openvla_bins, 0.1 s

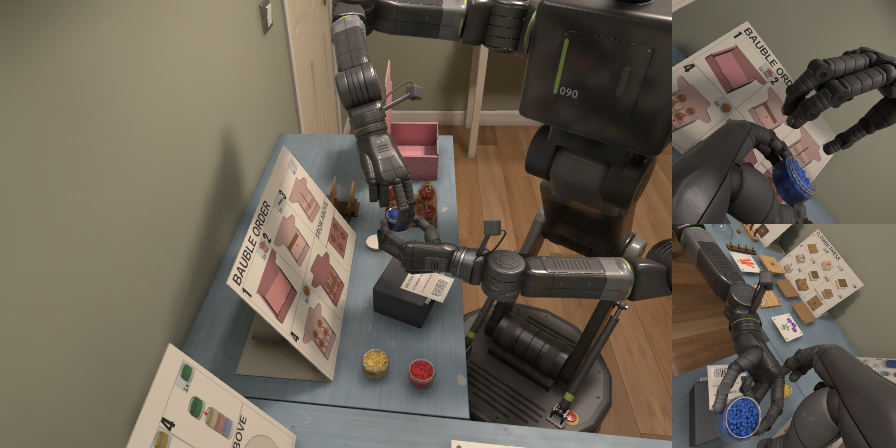R 106 -36 915, 8 76 64, 36 58 -73, 75, tips 15 1 124, 24 92 126, 6 92 125, -10 40 66, -21 39 59. L 123 -1 970, -38 -58 72, 92 -30 25, 46, tips 15 -14 124, 23 -74 126, 6 -74 125, -10 -38 58, -22 -42 51. Base. Camera 829, -7 -76 -64

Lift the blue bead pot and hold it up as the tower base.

121 144 117 129 132 131 202 128 128 128 128 128 128 128 128 128 128 128 128 128 128 128 128 125 132 128 128 128 81 128 128 128 128 128 128 128 128 128 128 128 128 128 128 128 128 128 128
